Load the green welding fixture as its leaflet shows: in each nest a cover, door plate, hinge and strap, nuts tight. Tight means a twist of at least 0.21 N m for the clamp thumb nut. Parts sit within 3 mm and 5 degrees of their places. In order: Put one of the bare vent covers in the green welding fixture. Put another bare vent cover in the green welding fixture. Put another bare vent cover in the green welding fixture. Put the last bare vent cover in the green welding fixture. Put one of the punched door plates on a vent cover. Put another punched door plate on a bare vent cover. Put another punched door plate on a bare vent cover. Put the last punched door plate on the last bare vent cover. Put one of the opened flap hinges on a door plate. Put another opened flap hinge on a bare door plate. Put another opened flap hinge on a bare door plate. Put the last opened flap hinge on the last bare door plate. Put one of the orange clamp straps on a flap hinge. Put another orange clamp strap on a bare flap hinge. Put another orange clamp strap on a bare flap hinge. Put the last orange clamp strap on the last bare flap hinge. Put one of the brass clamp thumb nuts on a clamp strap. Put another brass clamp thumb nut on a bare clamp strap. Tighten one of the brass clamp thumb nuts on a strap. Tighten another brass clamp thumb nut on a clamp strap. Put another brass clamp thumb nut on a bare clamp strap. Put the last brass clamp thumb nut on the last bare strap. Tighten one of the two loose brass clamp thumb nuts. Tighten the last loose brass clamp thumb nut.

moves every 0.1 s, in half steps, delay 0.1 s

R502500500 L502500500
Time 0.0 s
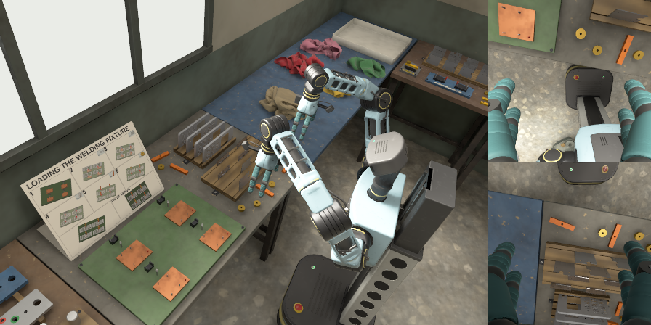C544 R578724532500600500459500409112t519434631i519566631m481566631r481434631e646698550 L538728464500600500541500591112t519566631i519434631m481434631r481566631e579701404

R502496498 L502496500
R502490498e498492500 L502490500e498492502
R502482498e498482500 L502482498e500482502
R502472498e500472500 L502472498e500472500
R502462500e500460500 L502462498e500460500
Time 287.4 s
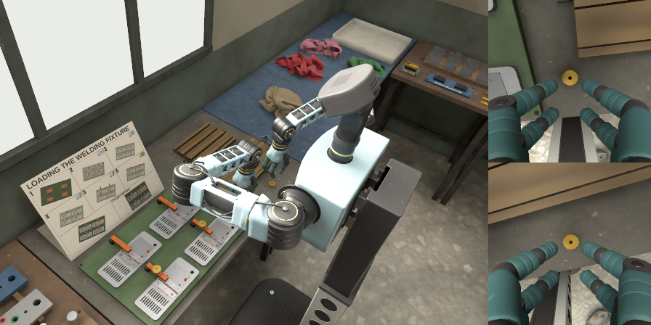C544 R556768512500600500576500565024t518480631i519520631m481520631r481480631e619691547 L524768478500600500567500575024t519520631i519480631m481480631r481520631e482691417

R507558495 L502560498
R509584495 L504584501
R507592497 L502592500
R505582497 L500582498
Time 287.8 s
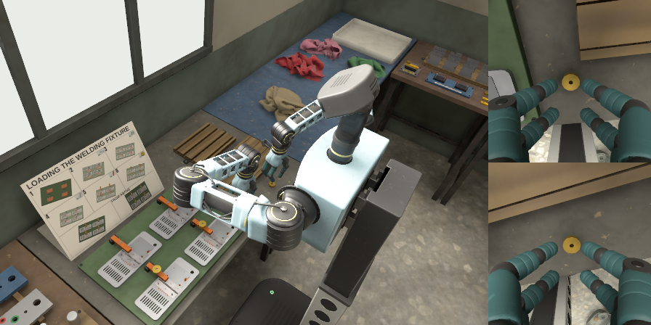C544 R556774512501600500576500565024t518480631i519520631m481520631r481480631e618694547 L524774478500600500566500575024t519520631i519480631m481480631r481520631e483694418

R503564496 L501564496
R503540496 L501540496
hold
hold
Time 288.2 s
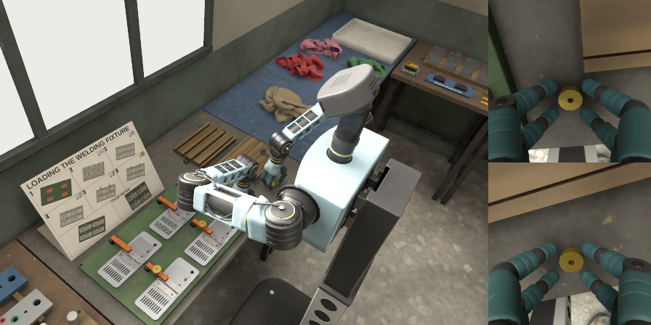C544 R556786512501600500576500565024t518480631i519520631m481520631r481480631e616698547 L524786478500600500566500575024t519520631i519480631m481480631r481520631e485700419

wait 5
L502500498
hold
hold
hold
Rt500505500i500495500m500495500r500505500 Lt500495500i500505500m500505500r500496500
hold
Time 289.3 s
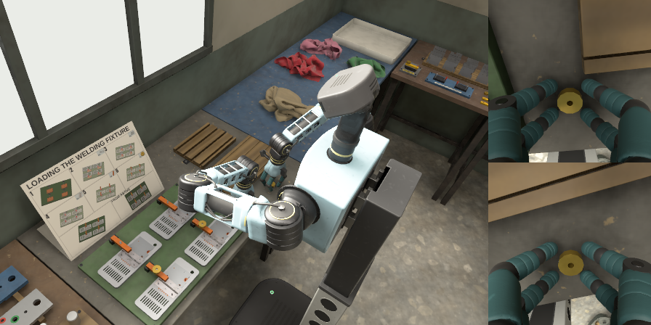C544 R557787512500600500576500565024t518480631i519520631m481520631r481480631e616698547 L524787478500600500567500575024t519520631i519480631m481480631r481520631e486701419

Rt500505500m500495500 Lt500495500m500506500r500496500
Rt500505500i500495500m500495500r500505500 Lt500495500i500505500m500506500r500496500
Rt500505500m500495500r500505500 Lt500495500i500505500m500506500r500496500
Rt500505500i500496500m500495500 Lt500495500i500505500m500506500r500496500
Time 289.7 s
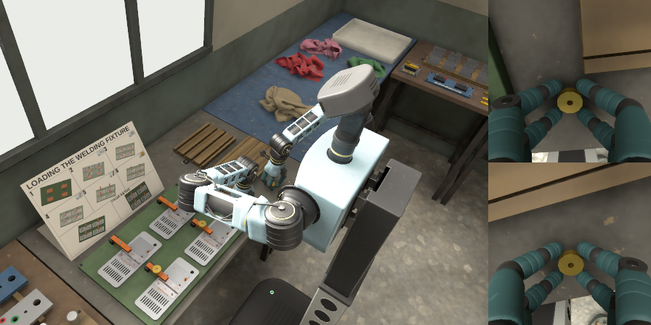C544 R557787512500600500576500565013t518486631i519515631m481514631r481485631e616698547 L524787478500600500567500575013t519514631i519485631m481485631r481516631e486701419

Rt500505500i500495500m500495500r500505500 Lt500495500i500505500m500506500r500496500
Rt500505500i500495500m500495500r500505500 Lt500495500i500505500m500506500r500496500
Rt500500499i500501500m500495500r500505500 Lt500495500i500505500m500506500r500496500
Rm500495500r500505500 Li500501500r500496500
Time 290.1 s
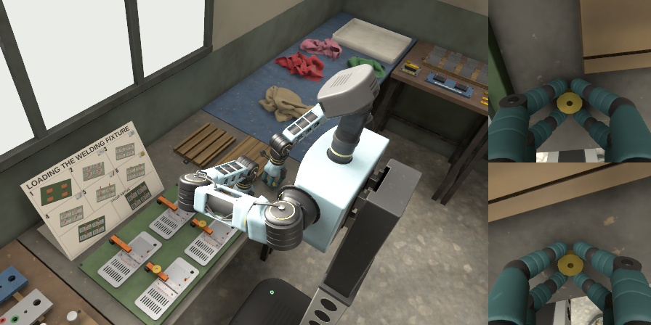C544 R556786512500600500576500565004t518491632i519511631m481509631r481491631e616698547 L524786478500600500567500575001t519508631i519490631m481491632r481511631e486700419

Rt500504499i500496499m500497499r500502499 Lr500498500
Rt500506499i500493498m500495497r500504498 Lt499496498i500506498m500507497r500496498
Lr500496498
Lt500495498i500508498m500508497r500495498
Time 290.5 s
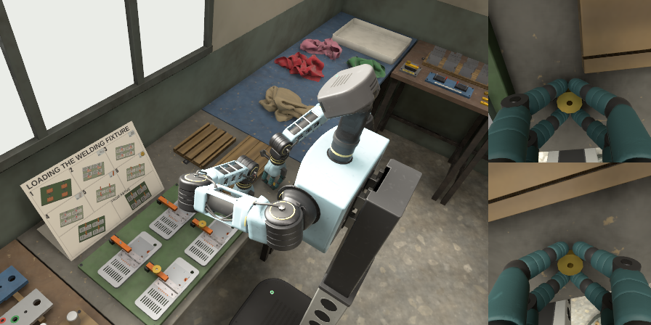C544 R557787512500600500576500565002t519492631i519510631m481507631r481493631e616698547 L524786478500600500567500575000t519506632i519491632m481492632r481510631e486700419

Lm500507497
Li500506497
hold
hold
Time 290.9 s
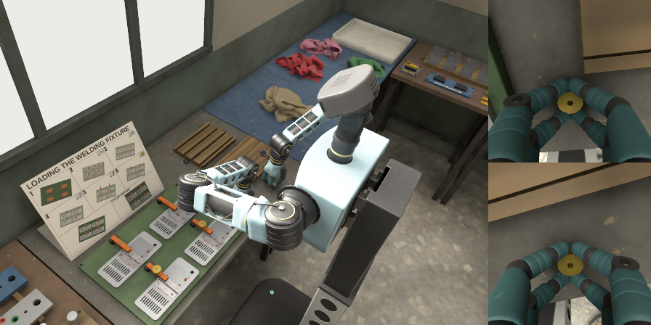C544 R557787512500600500576500565000t519493631i519510631m481507631r481493631e616698547 L524786478500600500566500575000t519505631i519492632m481495631r481509631e486700419

R500482498 L500476498500498500500
R498466498 L495452495500490500500
R489442494500486500500 L476426486500460500500
R475428490502470500500 L454418474500428500500
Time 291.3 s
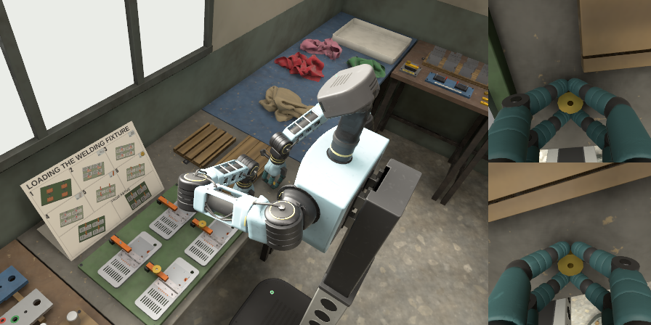C544 R556785512500600500576500565000t519493631i519510631m481507631r481493631e616698547 L524784478500600500565500576000t519505631i519492631m481495631r481509631e485699419

R450428481500448500500 L435426465500402500500
R429434476500430500500e430482506 L421442460500388500500
R415448474500418500500 L418458458498380500500
R413460473500412500500 L418470460498378500500
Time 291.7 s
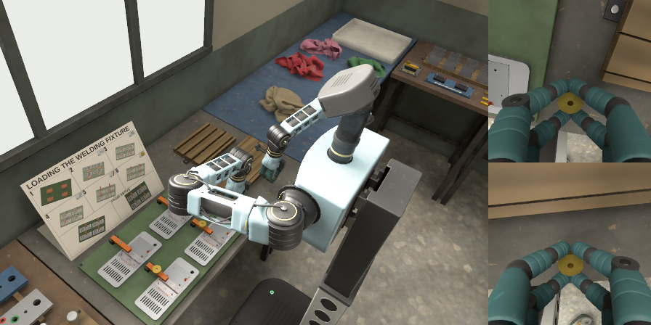C544 R551775510500600500560500580000t519493631i519510631m481507631r481493631e612695548 L516773474500600501529499596000t519505631i519492631m481495631r481509631e479694411

R414470471500410500500 L422478458498378500500
R418476472500410500500 L425482461500378500500e482490438
R419482472500410502500 L427486461500378500500
R421484475500410502500 L429488462500378500500
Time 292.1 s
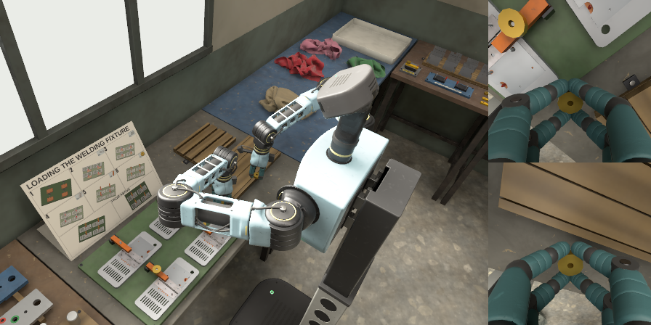C544 R537769506501600500517500598000t519493631i519509631m481507631r481493631e598694547 L503769469500600500465500594000t519505631i519492631m481495631r481509631e475693400

R423488475500410502500 L431490464500378500500
R423488477500410502500 L431490464498378500500
R423492475500408502500 L431492464498378502500
R423492475500408502500 L429494464498378502500
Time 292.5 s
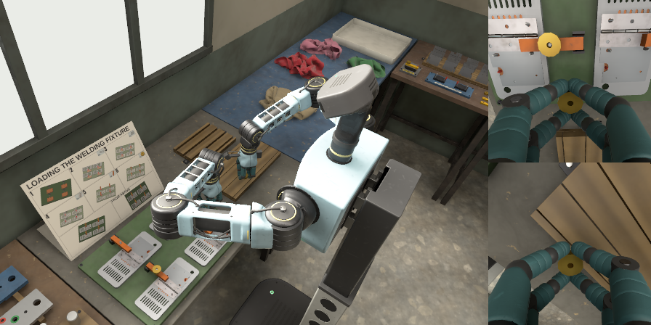C544 R525768503500600500470500595000t519493631i519509631m481507631r481493631e586693544 L492767463500600501416500554000t519505631i519492631m481495631r481509631e473692391

R421492475500408502500 L427496463500378502500
R419494474500410502500 L425496461500378500500e499496459
R415494474500410502500 L423496461500378500500
R411496473500410502500 L422496458500378500500
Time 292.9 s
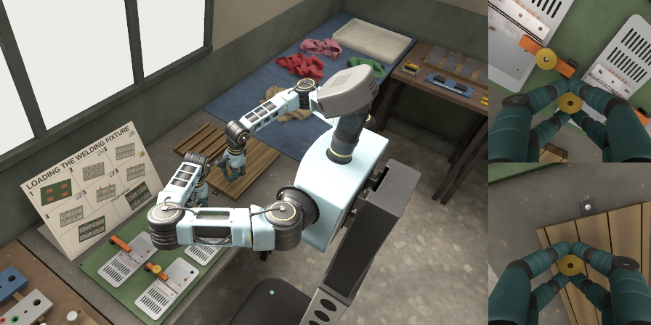C544 R513767500500600500429501571000t519493631i519509631m481507631r481493631e575693540 L481767458500600500400500492000t519505631i519492631m481495631r481509631e473693384

R406496470500410502500 L416498457500378502500
R402498469500414502500 L410498454500380502500
R408498470502428502500 L407500452500390502500
R421500475502444502500 L410500454500404500500
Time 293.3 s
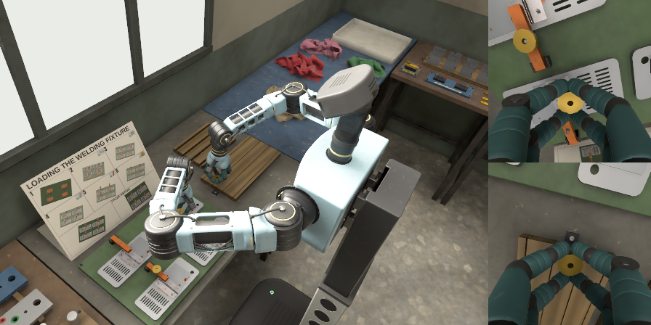C544 R496766495501600499403501525000t519493631i519509631m481507631r481493631e560693529 L466766451500600500430500428000t519505631i519492631m481495631r481509631e473692377

R448498483502464502500 L435500465500434500500
R473498491500480502500
R492498497 L487498492
hold
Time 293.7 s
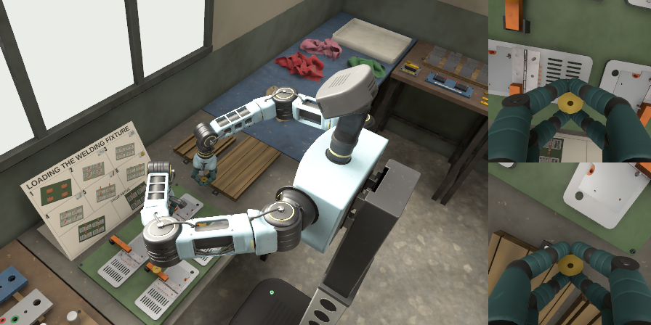C544 R488766493501600500400501506000t519493631i519509631m481507631r481493631e556694524 L456767446501600500458500409000t519505631i519492631m481495631r481509631e474693374

hold
hold
hold
hold
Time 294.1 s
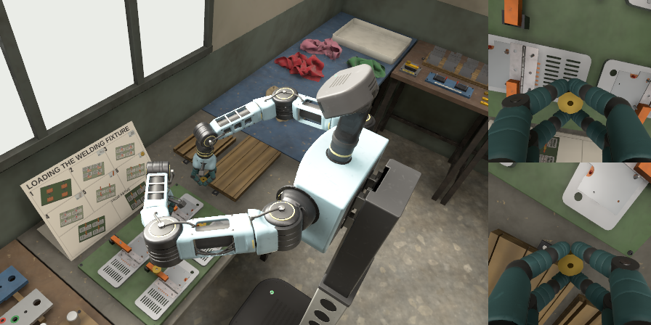C544 R487766493500600500400500505000t519493631i519509631m481507631r481493631e556694523 L455767446500600500460500408000t519505631i519492631m481495631r481509631e474693374

R504500503 L504498501
R506500503 L506498503
hold
hold
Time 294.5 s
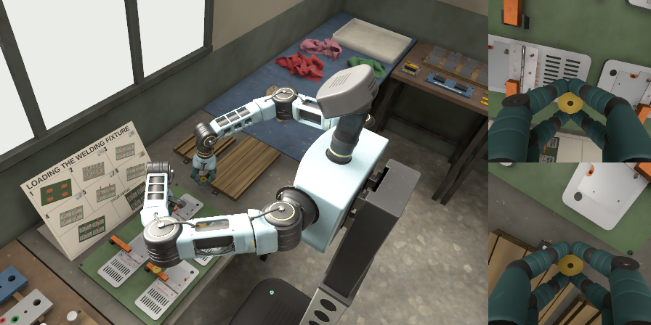C544 R487767493500600500400500505000t519493631i519509631m481507631r481493631e556694523 L456767446500600500460500408000t519505631i519492631m481495631r481509631e474693374

hold
hold
B502504500
B506514500
B512528500
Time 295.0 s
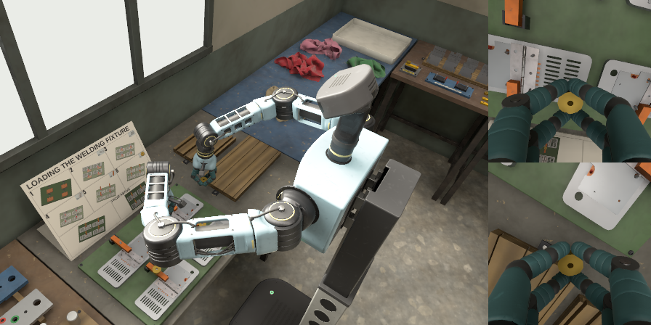C544 R487767493500600500400500505000t519493631i519509631m481507631r481493631e555694523 L456767446500600500460500408000t519505631i519492631m481495631r481509631e473693374

B518541500
B522550501
B523553501
R502498498 B522550501
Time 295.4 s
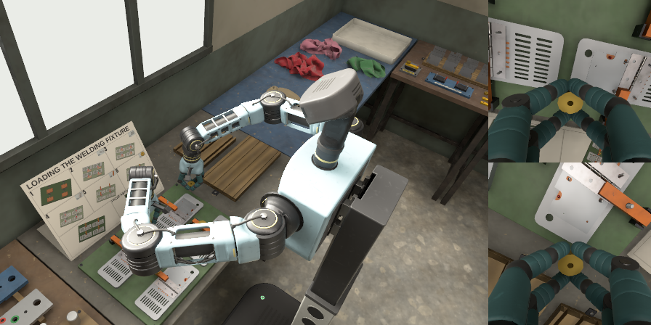C544 R473767484500600499400500505000t519493631i519509631m481507631r481493631e541694514 L441767438500600500460500408000t519505631i519492631m481495631r481509631e459693365

B519543500
B514531500
B507516500
hold
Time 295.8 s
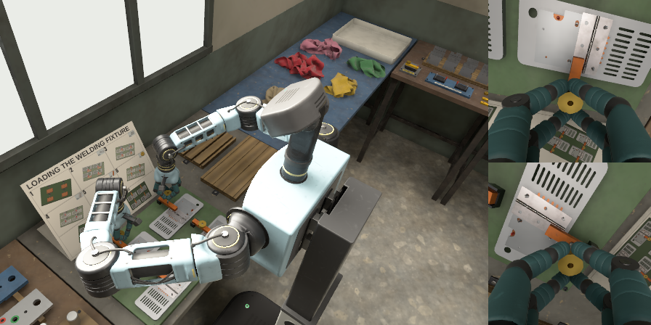C544 R456767473501600500400501505000t519493631i519509631m481507631r481493631e525694505 L424767426501600500460500408000t519505631i519492631m481495631r481509631e442693355

hold
hold
hold
hold
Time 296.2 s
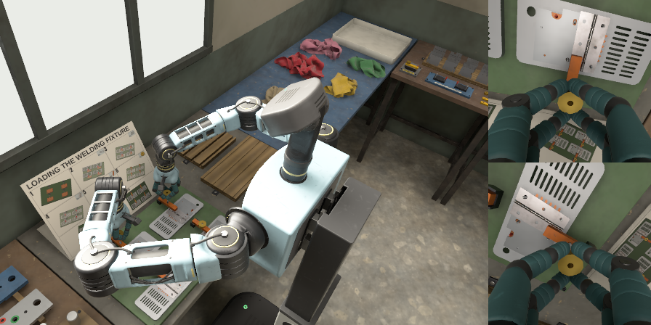C544 R456766473500600499400500505000t519493631i519509631m481507631r481493631e524694504 L424766427500600500460500408000t519505631i519492631m481495631r481509631e441693354

L498500498
hold
hold
hold
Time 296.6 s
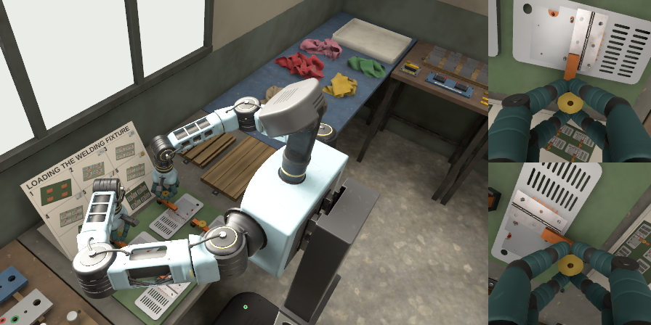C544 R455767472500600500400500505000t519493631i519509631m481507631r481493631e523694504 L423767426500600500460500408000t519505631i519492631m481495631r481509631e441693354

hold
hold
R504510501500478500500 L502510500500480500500
R508522501500458500500 L504522503500462500500
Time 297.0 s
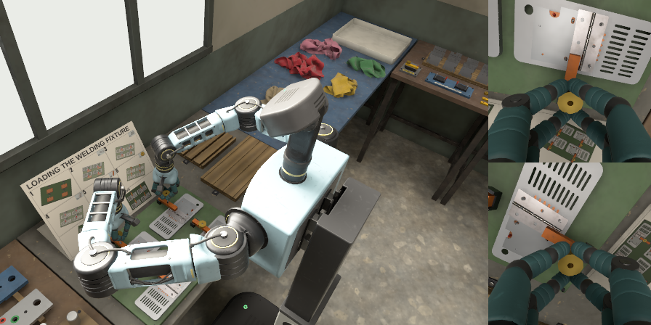C544 R455767473500600500400500505000t519493631i519509631m481507631r481493631e523694504 L423767426500600500460500408000t519505631i519492631m481495631r481509631e441693354

R510532502500448500500 L504532503500454500500
R508534501500452502500 L504534503500458502500
R506524499500468502500 L504524501500472502500
hold
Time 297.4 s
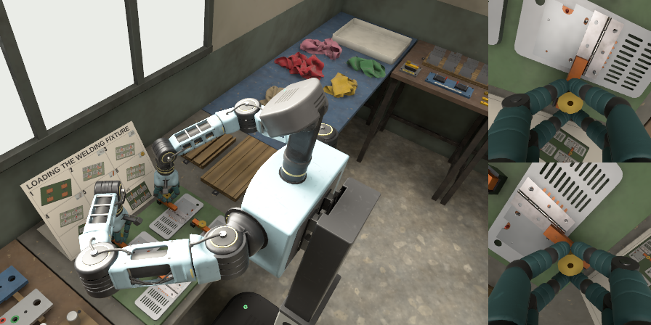C544 R456771473500600500401500483000t519493631i519509631m481507631r481493631e524695503 L423771427500600500479500402000t519505631i519492631m481495631r481509631e442695355

R504504499
hold
R502500500500498500500 L502500500
hold
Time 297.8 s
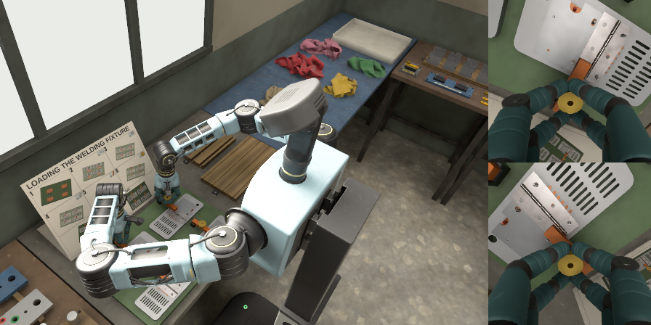C544 R456772473500600500403500476000t519493631i519509631m481507631r481493631e524696503 L424773426500600500486500401000t519505631i519492631m481495631r481509631e442695355

hold
R504498501
hold
R504502501 L504500499500498500500
R504506501 L504504499
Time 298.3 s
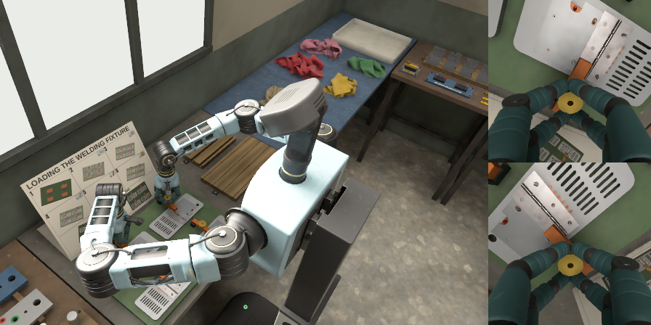C544 R456773473500600500403500475000t519493631i519509631m481507631r481493631e524696503 L423773427500600500486500401000t519505631i519492631m481495631r481509631e442696355

R504510501502500500500 L504508499
R502510500 L502510498
R502512500 L502512498
R502510500 L502510498
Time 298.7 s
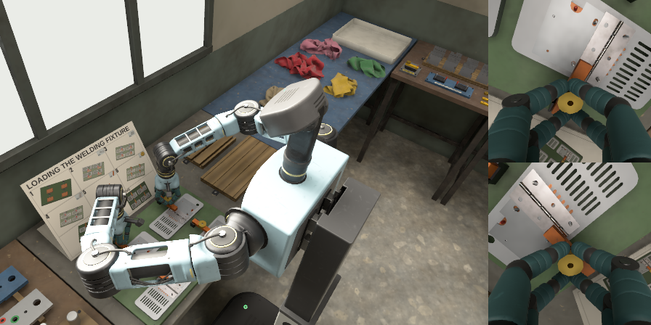C544 R456774473500600500403500475000t519493631i519509631m481507631r481493631e524697503 L424774426500600500486500401000t519505631i519492631m481495631r481509631e442696355

R504508501 L502508500
hold
hold
L502498500
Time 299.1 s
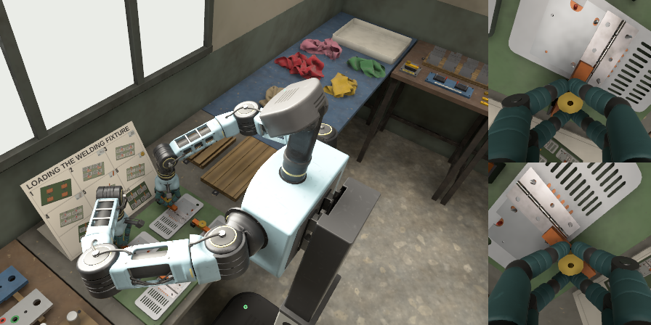C544 R456776473500600501403500475000t519493631i519510631m481507631r481493631e523697502 L424776426500600500486500401000t520505631i519492631m481495631r481509631e442697356

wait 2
R504498499500550500500 L502498498500548500500
R505498497500598500500 L502498498500598500500
R505498497500640502500 L504498499500640500500
R503498496500658502500 L504498499500658500500
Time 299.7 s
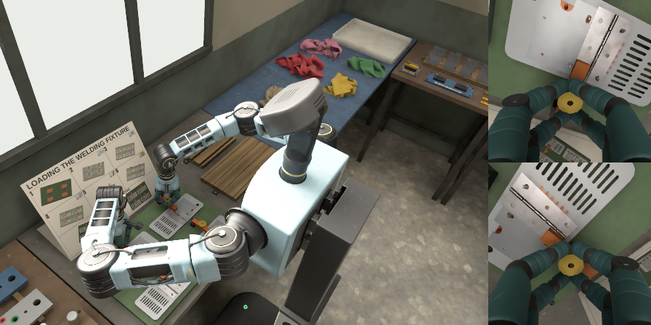C544 R456776473500600501400500493000t519493631i519509631m481508631r481494630e523698502 L424776426500600500469500405000t520504631i519492631m481495631r481509631e442697356

R503498496500664502500 L502498498502664500500e497490506
R502498498500666502500 L502498498500666500500
R502498498500666500500 L502498498500666500500
R502498498500668500500 L502498498500666500500
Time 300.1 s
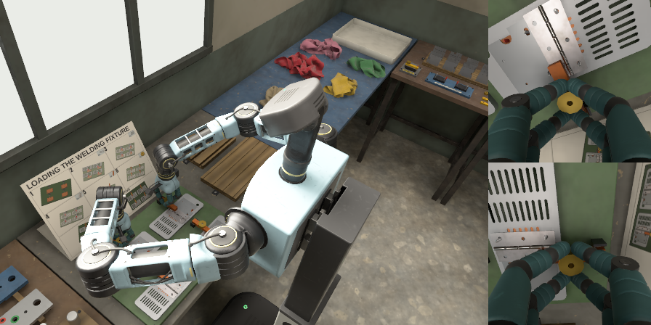C544 R456776472500600500428500569000t519493631i519509631m481508631r481494630e524699502 L424776426500600500409500460000t520504631i519491631m481495631r481509631e442695356

R502498498500668500500 L502498498500668500500
R502498498500668502500 L502498498502668500500
R502498500500668502500 L502498498502668500500e497490506
R502498500502666500500 L502498498502668500500
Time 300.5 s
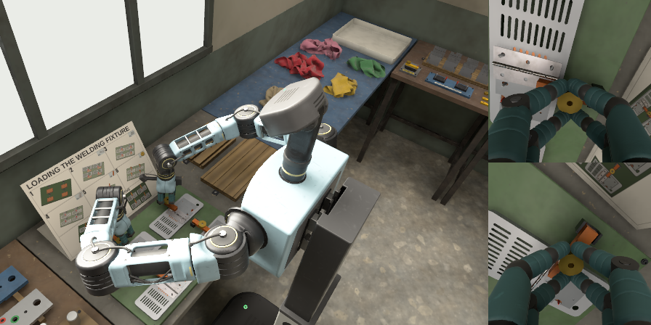C544 R456776472500600500508500600000t519493631i519509631m481508631r481494630e524700502 L424776426501600500410501545000t520504631i519491631m481495631r481509631e442695356

R502498500500666500500 L502498500500668502500
R502498500500668500500 L502498500500668502500
R502498502500668500500 L502498500500668500500
R502498502502668500500 L502498500500668500500i500507498
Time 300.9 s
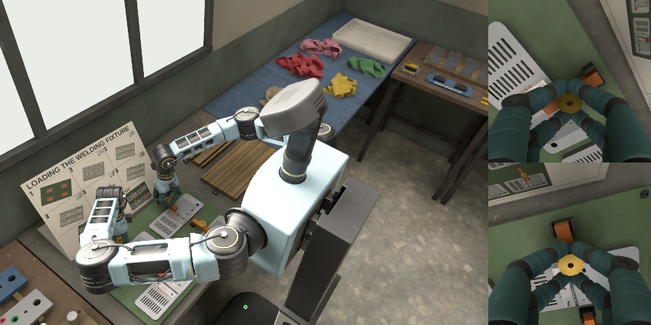C544 R456776472500600500582500558000t519493631i519509631m481508631r481494630e524702502 L424776426500600500477500597000t520504631i519492631m481495631r481509631e441693356

R504498503500668500500 L502498500500666500500
R504498501500668500500 L502498500502666500500
R504498501500668500500 L502498500502668500500e499494504
R504498501500666500500 L504498501500668500500
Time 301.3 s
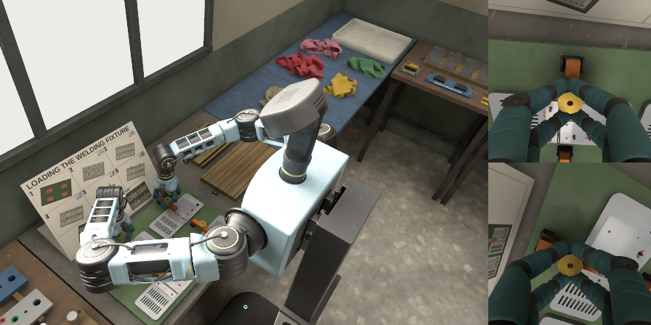C544 R456776473500600500596500474000t519493631i519508631m481508631r481494630e525704502 L424776426500600500561500580000t520504631i519492632m481495631r481509631e441693357

R504498501502666500500 L504498501500668500500
R504498501502666500500 L504498501500668500500
R506498501500668500500 L504498501500668500500
R506498501500668500500 L504498499500668500500e496490510
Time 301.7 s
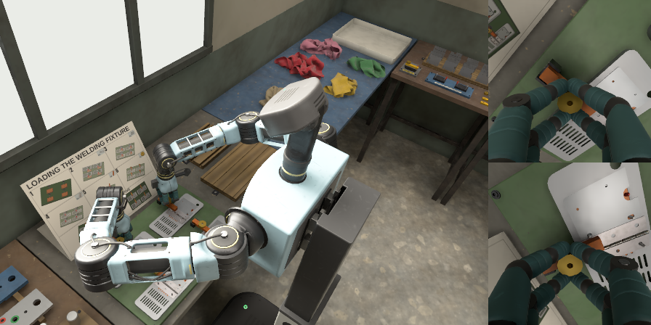C544 R456776473500600500541500409000t519493631i519508631m481508631r481494630e526706501 L424776426500600500600500504000t520504631i519492632m481495631r481509631e441692357

R506498501500668502500 L504498499500666500500
R506498501500660500500 L504498499500658500500
R506498501500618500500 L504498499500618500500
R506496499500570500500
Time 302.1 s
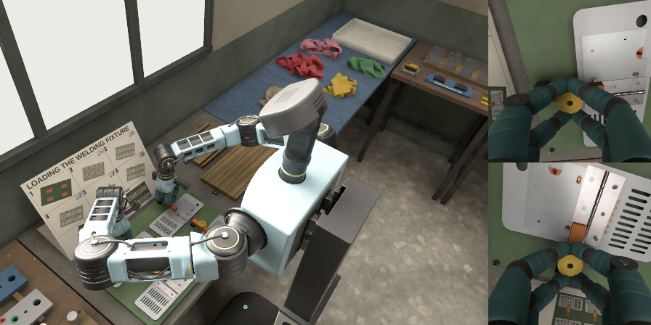C544 R456776473500600500448500415000t519494631i519508631m481508631r481494630e527710500 L424776426500600500560500420000t520504631i519492632m481495631r481509631e441690357

L504498499498532500500
hold
hold
hold
